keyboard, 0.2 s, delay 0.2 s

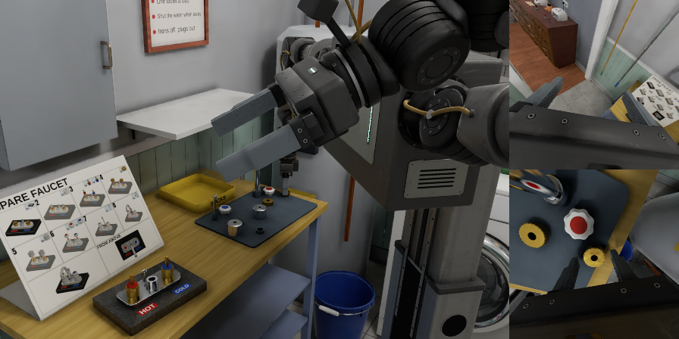R 132 723 1613, 0 100 0, 6 0 100, 58. L -23 151 445, -87 48 -9, -12 -4 99, 110. Base. Camera 758, 1 37 93, 100 -2 0

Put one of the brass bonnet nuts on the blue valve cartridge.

R> f1
